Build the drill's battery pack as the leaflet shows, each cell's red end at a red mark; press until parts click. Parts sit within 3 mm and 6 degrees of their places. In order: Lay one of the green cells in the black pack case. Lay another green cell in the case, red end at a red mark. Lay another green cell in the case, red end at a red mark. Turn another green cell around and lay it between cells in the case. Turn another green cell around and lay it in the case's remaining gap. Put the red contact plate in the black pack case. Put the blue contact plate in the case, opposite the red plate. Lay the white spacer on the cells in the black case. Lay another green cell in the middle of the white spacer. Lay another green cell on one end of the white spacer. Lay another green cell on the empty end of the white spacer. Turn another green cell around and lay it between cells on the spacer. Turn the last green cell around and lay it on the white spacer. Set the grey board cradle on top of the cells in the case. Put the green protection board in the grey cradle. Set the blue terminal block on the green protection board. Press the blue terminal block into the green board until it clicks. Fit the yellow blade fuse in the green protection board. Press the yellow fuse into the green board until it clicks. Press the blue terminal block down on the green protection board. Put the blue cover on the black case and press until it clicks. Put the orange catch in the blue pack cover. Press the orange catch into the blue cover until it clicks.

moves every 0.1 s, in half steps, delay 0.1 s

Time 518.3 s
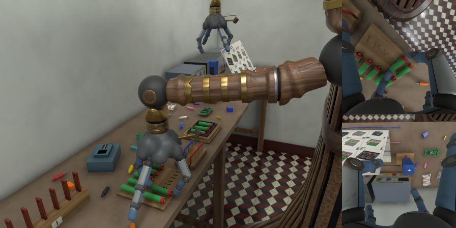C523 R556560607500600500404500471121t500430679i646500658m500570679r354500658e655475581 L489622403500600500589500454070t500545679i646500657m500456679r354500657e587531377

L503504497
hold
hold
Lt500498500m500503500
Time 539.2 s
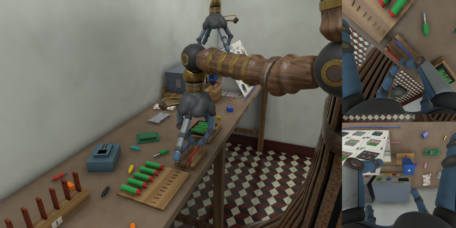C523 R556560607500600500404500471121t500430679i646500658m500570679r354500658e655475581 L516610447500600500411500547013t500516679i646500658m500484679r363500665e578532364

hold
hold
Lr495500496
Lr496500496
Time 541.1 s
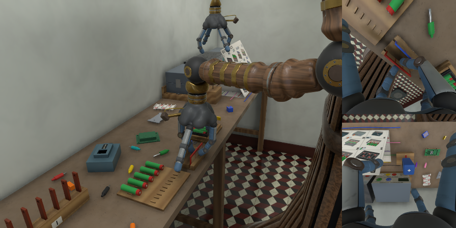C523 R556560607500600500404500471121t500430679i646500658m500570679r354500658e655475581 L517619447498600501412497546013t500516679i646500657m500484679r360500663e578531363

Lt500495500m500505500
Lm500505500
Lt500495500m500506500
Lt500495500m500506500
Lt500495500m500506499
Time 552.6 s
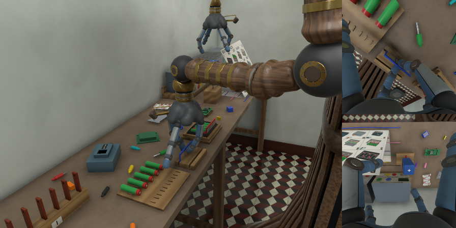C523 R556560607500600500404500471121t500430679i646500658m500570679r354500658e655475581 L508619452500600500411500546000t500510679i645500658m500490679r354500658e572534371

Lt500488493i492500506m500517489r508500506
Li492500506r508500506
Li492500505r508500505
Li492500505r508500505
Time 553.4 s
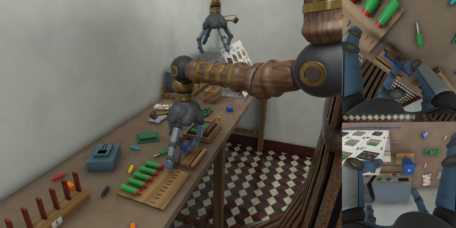C523 R556560607500600500404500471121t500430679i646500658m500570679r354500658e655475581 L508619452500600500411500546000t500509678i627500671m500491678r373500671e572534371

L504454514i494500503r507500504
L507442532
L514452558i497500501
L519472581
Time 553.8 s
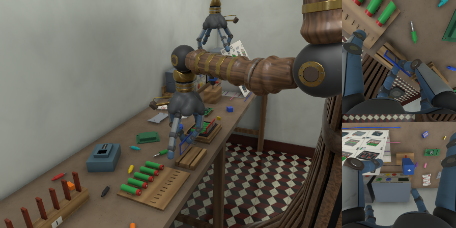C523 R556560607500600500404500471121t500430679i646500658m500570679r354500658e655475581 L509610456499600501411499546000t500509678i617500676m500491678r383500677e571534372

L520486592
L522492596
L522496596
L522498593
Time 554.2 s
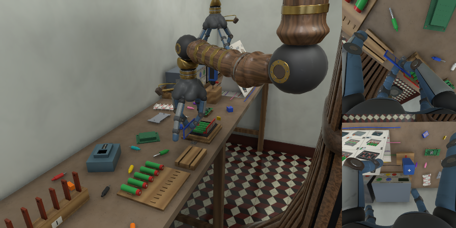C523 R556560607500600500404500471121t500430679i646500658m500570679r354500658e655475581 L513606476499600500411500546000t500509678i615500677m500491678r384500677e562535383

L521502588501500498500
L520506582
L516512568
L512514551
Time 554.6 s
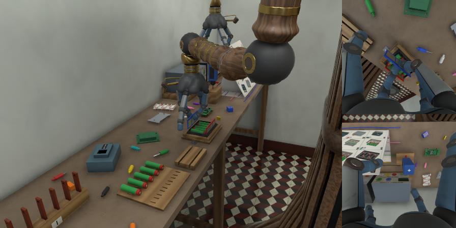C523 R556560607500600500404500471121t500430679i646500658m500570679r354500658e656475581 L517607496500600499411500546000t500509678i615500677m500491678r384500677e553534398

L507514529
L504512511
L503506503
hold
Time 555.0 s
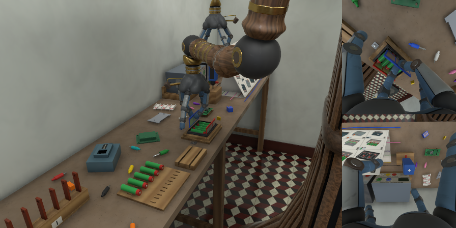C523 R556560607500600500404500471121t500430679i646500658m500570679r354500658e656475581 L519610504500600499411500546000t500509678i615500677m500491678r384500677e549532404

hold
hold
hold
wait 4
L501506496502502501500
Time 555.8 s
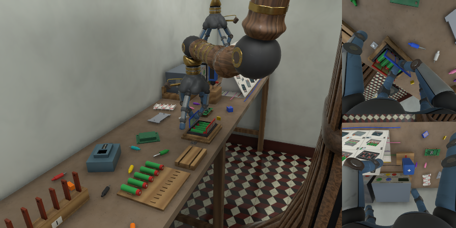C523 R556560607500600500404500471121t500430679i646500658m500570679r354500658e656475581 L519611504500600500411500546000t500509678i615500677m500491678r384500677e549532404

L501512496
L501516496502502501500
L500518497
L500518497
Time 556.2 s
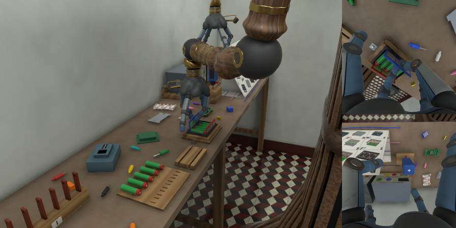C523 R556560607500600500404500471121t500430679i646500658m500570679r354500658e656475581 L519614504499600501412499547000t500509678i615500677m500491678r384500677e550533404

L500516497
L501512498
L501508498
hold
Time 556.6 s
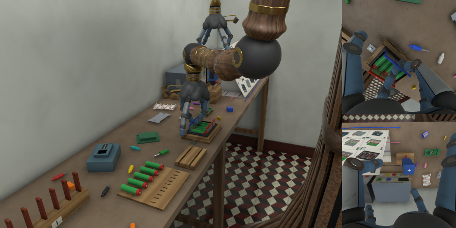C523 R556560607500600500404500471121t500430679i646500658m500570679r354500658e656475581 L519617504499600501412499547000t500509678i615500677m500491678r384500677e550533404

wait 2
Lt500491495m500513493
Lt500497499m500504498
Lt500501500m500499500
Lt500501500
Lt500502499m500498499
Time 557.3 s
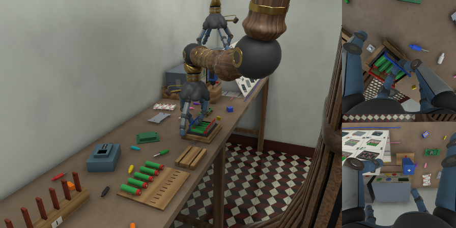C523 R556560607500600500404500471121t500430679i646500658m500570679r354500658e656475581 L519617504499600501412499547000t500510679i615500677m500490679r384500677e550533404

Lt500502499m500498499
Lt500506500i506500497m500494500r495500497
Lt500508500i518500491m500492500r484500491
Li520500489m500493501r483500490
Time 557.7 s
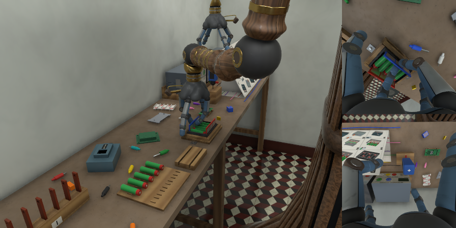C523 R556560607500600500404500471121t500430679i646500658m500570679r354500658e656475581 L519617504499600501412499547009t500514678i618500676m500486678r382500676e550533404

Li516500490r484500490
Li513500490r484500489
Li511500491r487500490
hold
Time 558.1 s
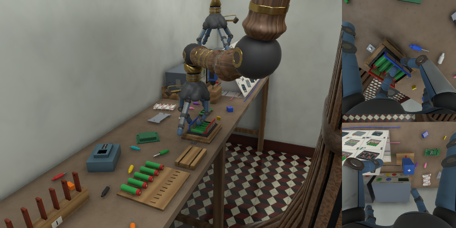C523 R556560607500600500404500471121t500430679i646500658m500570679r354500658e656475581 L519617504499600501412499547019t500519678i639500663m500481679r361500663e550533404

hold
Rt500498501i498500502m500502501r502500502 Lt500500501i502500498r498500498
Rt500493502i491500507m500512502r509500507
Rt500475503i482500513m500525502r518500513
Rt500467500i474500516m500528500r526500516
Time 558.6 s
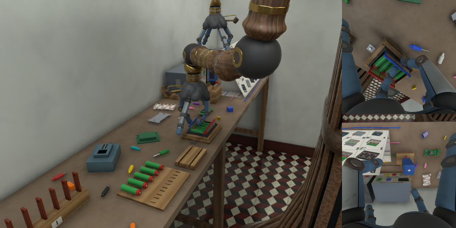C523 R556560607500600500404500471127t500427680i644500660m500573680r356500660e656475581 L519617504499600501412499547019t500519679i645500658m500481679r355500658e550533404

Rt500473498i477500513m500527498r523500513
Rt500486497i480500509m500518497r520500509
Rt500493499m500510498
hold
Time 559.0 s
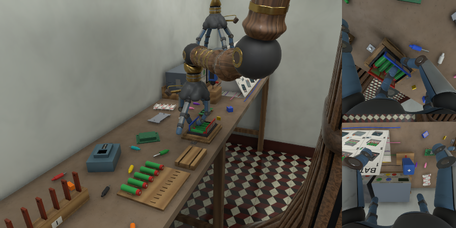C523 R556560607500600500404500471192t500394680i616500677m500606680r384500677e656475581 L519617504499600501412499547019t500519679i646500657m500481679r354500658e550533404

Rt500499500
Rt500500499
R497494495t500508499i494500500m500494500r506500500 L500492497
R489486491t500511499i488500500m500488500r512500500 L500478497
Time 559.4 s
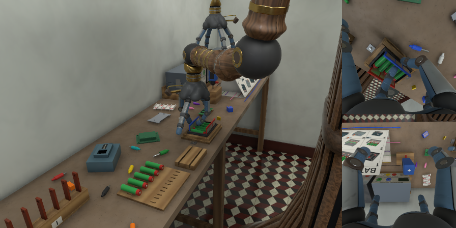C523 R556560607500600500404500471196t500391679i610500678m500609679r390500678e656475581 L519617504499600501412499547019t500519679i646500657m500481679r354500658e550533404

R468480482500502500500t500511500i488500500m500488500r512500500 L499456494500498500500
R442480470500504500500t500508500i488500500m500489500r512500500 L496432492500494500500
R420486462500506500500t500506500i488500500m500489500r512500500 L487418479500490500500
R408492457500508500500t500505500i488500500m500489500r512500500 L472416459498486499500
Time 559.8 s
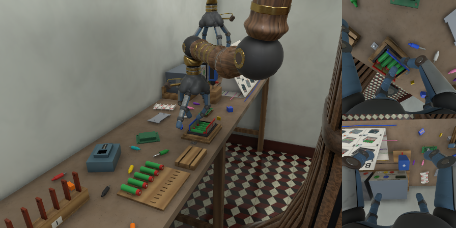C523 R551557605500600500404500472175t500402679i598500679m500597679r402500679e650476583 L519610504499600501411499546019t500519679i646500657m500481679r354500658e550533402

R405498455500508500500t500505500i488500500m500489500r512500500e412512515 L459428437498480499500
R405500452502508501500t500507500i488500500m500489500r512500500e410510511 L448444425498478499500
R406508453502510501500t500508500i488500500m500488500r512500500 L444460417498476499500
R406514453502510501500t500509500i495500500m500489500r505500500 L442472413497474500500
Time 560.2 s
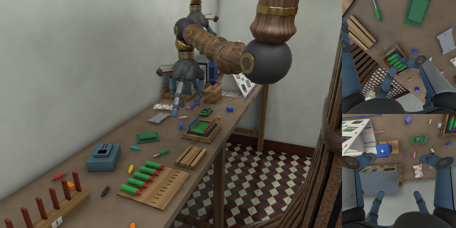C523 R527557595500600500402500479153t500411679i582500679m500583679r418500679e631478586 L510592492500600502406499533019t500519679i646500657m500481679r354500657e553534396

R409526456502510501500t500509500i495500500m500495500r505500500 L439480411497472500500
R412536459502510501500t500509500i496500500m500496500r504500500 L438484409498470499500
R418550461502510501500t500509500e414520481 L438488409500468500500
R427562463500512503500t500499500i495500500m500494500r505500500e424522476 L437490409499468502500
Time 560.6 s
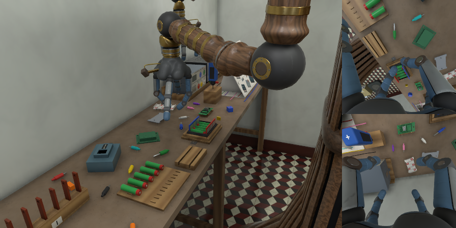C523 R507563586501600500401501487132t500422679i574500679m500574679r426500679e610483584 L497587473500600501401500512019t500519679i646500657m500481679r354500657e557535388

R439574470500512503500t500501500i499500500m500499500r501500500 L439492411497468500500
R452584476500510503500t500502500i498500500m500498500r502500500 L439494411498468499500
R464594481502508501500t500507500i494500500m500494500r506500500 L438496412498468499500
R472598487503508503500t500503500i501500500m500501500r499500500e454532462 L438498412499468502500
